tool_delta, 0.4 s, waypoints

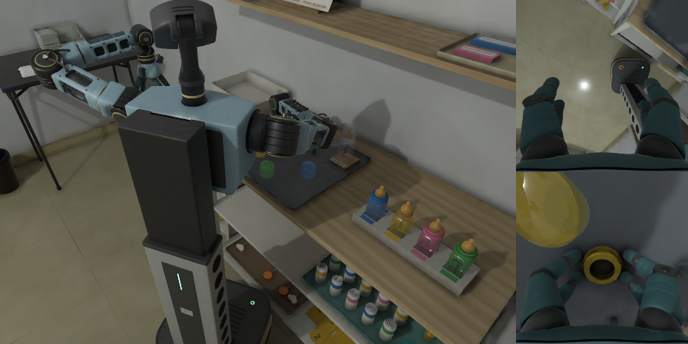R 89 872 1261, 0 100 0, 28 0 96, 56, tips 18 -36 131, 19 37 131, -19 36 131, -19 -36 131. L -393 604 1220, 0 100 0, 94 0 -34, 112, tips 19 66 131, 19 -66 131, -19 -66 131, -19 66 131. Base. Camera 893, 0 62 78, 100 0 0

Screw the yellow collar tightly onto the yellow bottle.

R500500500500500500488t500507500i500493500m500493500r500507500 L500500500 B500500500
